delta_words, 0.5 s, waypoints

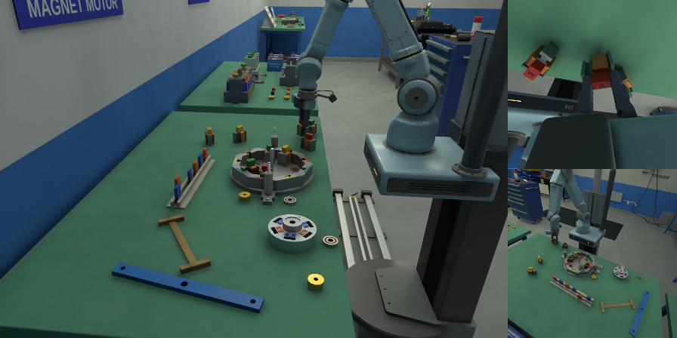R 184 427 1290, 0 100 0, -36 0 93, 23. Base. Camera 498, 0 43 90, 100 -1 0

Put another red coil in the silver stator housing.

R left 13 up 71 near 77 ccw 24 close 23
